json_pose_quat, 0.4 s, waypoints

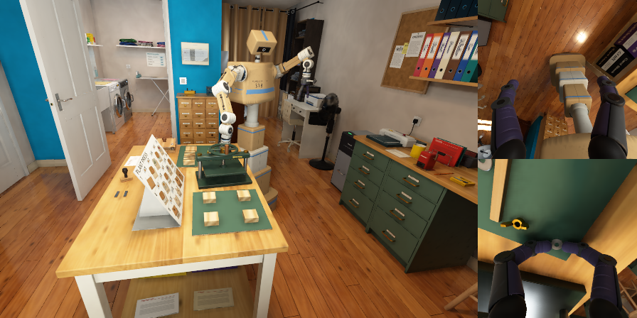R 298 -602 806, 0 0 -100, 25 97 0, 14, tips 0 -16 130, 0 14 130. L 389 128 1183, 0 0 -100, 0 -100 0, 126, tips 0 75 146, 0 -74 147. Base. Camera 1272 -1540 1464, -61 67 -41, 72 69 5
{"right": {"position": [0.298, -0.602, 0.806], "rotation": [0.001, 0.124, 0.992, -0.002], "gripper": 0.014, "thumb": [0.000, -0.016, 0.130], "index": [0.000, 0.014, 0.130]}, "left": {"position": [0.389, 0.128, 1.183], "rotation": [0.001, -1.000, 0.000, 0.001], "gripper": 0.126, "thumb": [0.000, 0.075, 0.146], "index": [0.000, -0.074, 0.147]}, "base": [0.000, 0.000, 0.000]}

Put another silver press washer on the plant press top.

{"right": {"position": [0.277, -0.606, 0.833], "gripper": 0.000, "thumb": [0.000, -0.014, 0.128], "index": [0.000, 0.010, 0.128]}, "left": {"rotation": [0.001, -1.000, 0.000, 0.000]}}
